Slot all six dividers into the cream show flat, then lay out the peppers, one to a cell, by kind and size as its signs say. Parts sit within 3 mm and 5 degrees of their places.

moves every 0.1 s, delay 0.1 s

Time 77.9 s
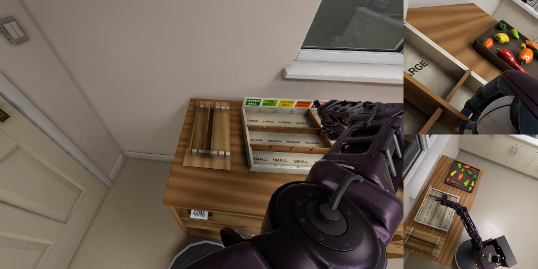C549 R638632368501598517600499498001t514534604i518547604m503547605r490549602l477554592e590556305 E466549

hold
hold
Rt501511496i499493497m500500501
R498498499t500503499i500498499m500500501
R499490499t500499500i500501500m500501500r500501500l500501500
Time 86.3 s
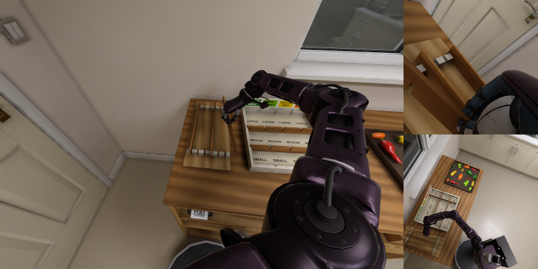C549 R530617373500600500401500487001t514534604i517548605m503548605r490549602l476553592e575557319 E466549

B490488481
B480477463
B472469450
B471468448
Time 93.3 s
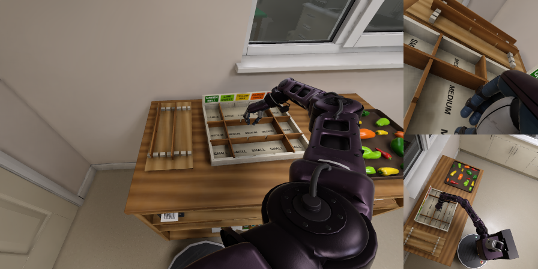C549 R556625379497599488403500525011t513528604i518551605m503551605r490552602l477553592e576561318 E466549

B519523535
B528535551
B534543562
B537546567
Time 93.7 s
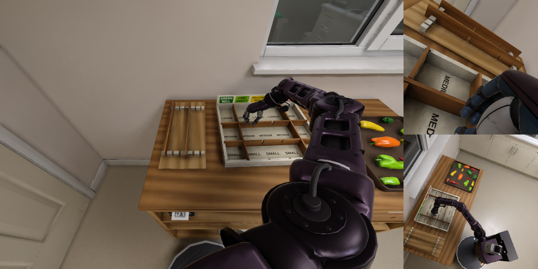C549 R555625379496599489403499525011t513528604i518551605m503551605r490552602l477553592e574561318 E466549

B535544565
B530538556
B523529542
B513515523
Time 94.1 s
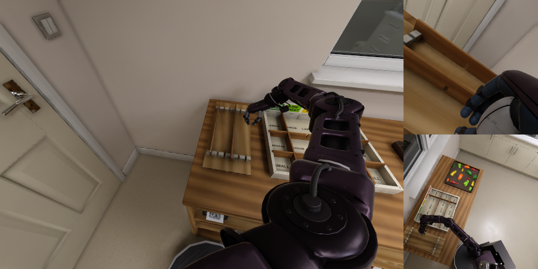C549 R556625379497599488403500525011t513528604i518551605m503551605r490552602l477553592e577561317 E466549

hold
hold
hold
hold
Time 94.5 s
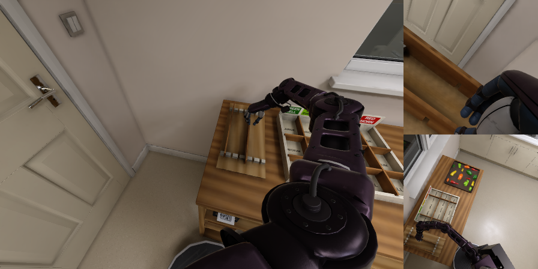C549 R557625379497599489403500525011t513528604i518551605m503551605r490552602l477553592e576562318 E466549

hold
hold
hold
hold
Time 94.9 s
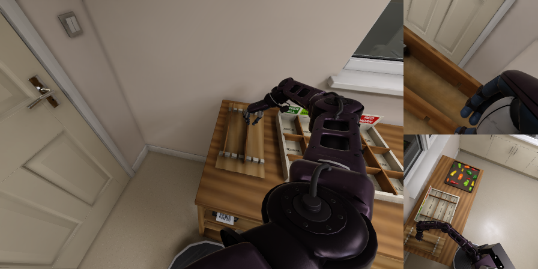C549 R556624379497599488403500525011t513528604i518551605m503551605r490552602l477553592e577561318 E466549

hold
hold
R497504498
R495509497
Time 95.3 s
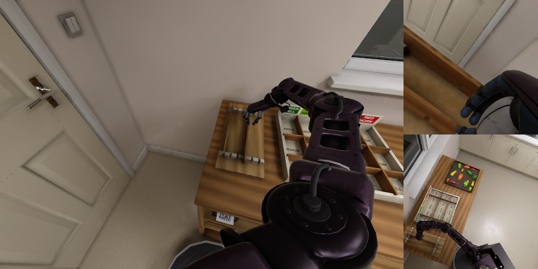C549 R556625379497599489403500525011t513528604i518551605m503551605r490552602l477553592e576561318 E466549

R493513497
R493514497
R495514498
R498512498
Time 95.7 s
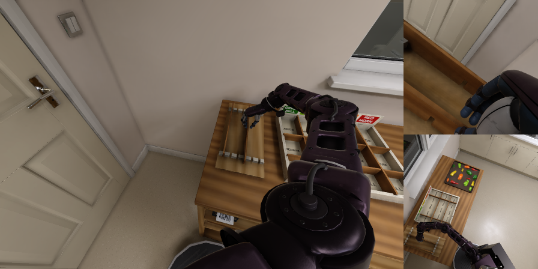C549 R554630378497599488403500525011t513528604i518551605m503551605r490552602l477553592e575563318 E466549

R499508498
hold
hold
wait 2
Rt500507500i500496500m501495500r500497500
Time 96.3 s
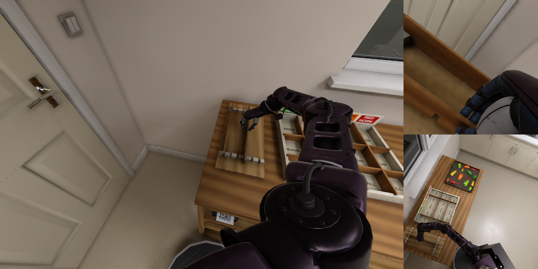C549 R553633378497599488403500525011t513528604i518551605m503551605r490552602l477553592e574565319 E466549

Rt501512498i500492497
Ri500492497m500496500
Rt502512496i500492497
Rt502513495i499492497m500497499
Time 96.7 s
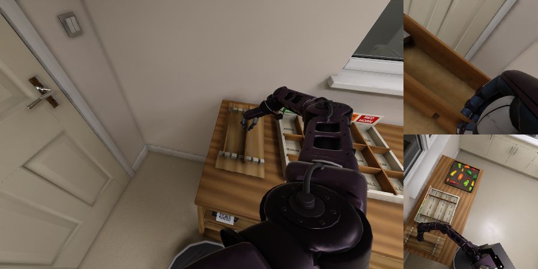C549 R553633378497599489403500525002t513533605i518547604m503548606r490549602l477553592e574565318 E466549

Rm500496498
Ri499492496m500495497
Rm500494497
Rm501493497
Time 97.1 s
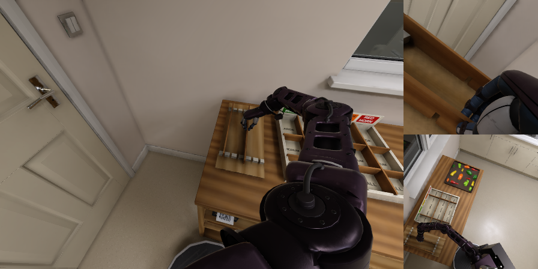C549 R553633378497599489403500525001t513533604i518547604m503548605r490549602l477553592e574565318 E466549

hold
hold
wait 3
R498499500
hold
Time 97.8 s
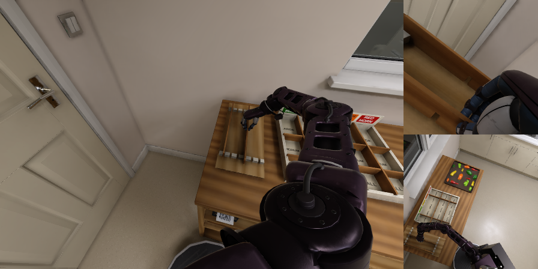C549 R553633378497599489403500525001t513533604i518547604m504547605r490549602l477553592e574565318 E466549

hold
hold
R499491499500499500500
R499481499
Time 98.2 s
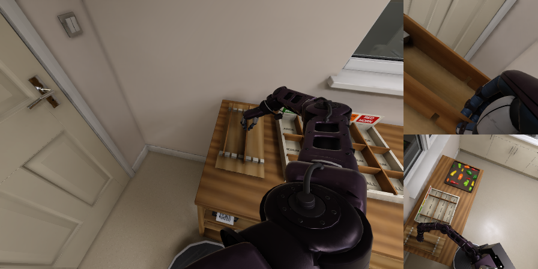C549 R553633378497599488403500525001t514533604i518547603m504547605r490549602l477553592e574565319 E466549

R499468498500498500500
R500459497500498500500
R504462495500502499500
R510471492499508498500
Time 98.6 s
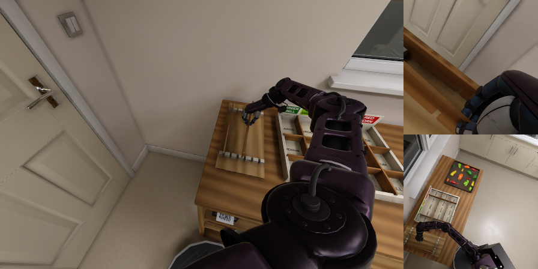C549 R553622378497599488403500522001t514533604i518547603m504546605r490549602l477553592e578560317 E466549

R518483487498517496500
R524490483498525496500
R528496480498529495500
R528498479497530495500
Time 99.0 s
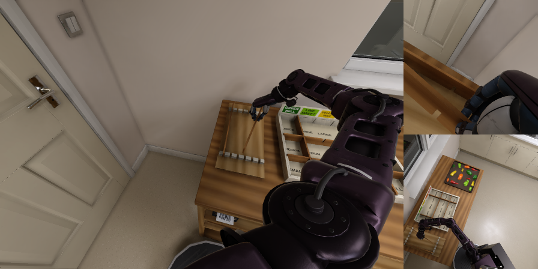C549 R560614373499599487410505543001t514533604i518547603m504546605r490549602l477553592e588553307 E466549

R527499480496530496500
R528499481496530496500e517487470
R529500481495530497500e513486473
R528500480495530497500e510485477
